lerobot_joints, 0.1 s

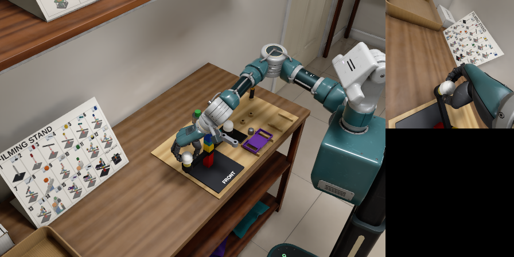R joints 96 17 -98 101 63 -61 59, 528 134 165, 1 -1 -100, 82 57 0, 33, tips 15 23 124, 24 71 125, 6 71 125, -10 43 56, -22 42 51. Torso joints 663. Base. Camera 53 933 1179, 36 -63 -69, -87 -50 1
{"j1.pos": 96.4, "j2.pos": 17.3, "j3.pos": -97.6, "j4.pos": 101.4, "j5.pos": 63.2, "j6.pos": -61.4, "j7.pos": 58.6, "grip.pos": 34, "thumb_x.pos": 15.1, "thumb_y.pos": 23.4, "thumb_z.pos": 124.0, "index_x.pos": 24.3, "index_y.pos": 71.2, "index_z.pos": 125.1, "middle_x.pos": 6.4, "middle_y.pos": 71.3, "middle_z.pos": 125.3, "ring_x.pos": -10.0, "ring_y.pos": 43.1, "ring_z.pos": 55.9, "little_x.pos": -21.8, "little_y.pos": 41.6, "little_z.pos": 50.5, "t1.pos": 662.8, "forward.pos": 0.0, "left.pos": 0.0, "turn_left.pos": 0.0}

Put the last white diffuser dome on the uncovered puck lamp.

{"j1.pos": 96.2, "j2.pos": 17.1, "j3.pos": -98.4, "j4.pos": 102.0, "j5.pos": 61.3, "j6.pos": -61.9, "j7.pos": 59.8, "grip.pos": 19, "thumb_x.pos": 16.5, "thumb_y.pos": 39.4, "thumb_z.pos": 119.9, "index_x.pos": 22.8, "index_y.pos": 62.4, "index_z.pos": 123.5, "middle_x.pos": 6.3, "middle_y.pos": 63.4, "middle_z.pos": 123.1, "ring_x.pos": -10.1, "ring_y.pos": 43.4, "ring_z.pos": 55.7, "little_x.pos": -21.4, "little_y.pos": 41.6, "little_z.pos": 50.5, "t1.pos": 662.8, "forward.pos": 0.0, "left.pos": 0.0, "turn_left.pos": 0.0}
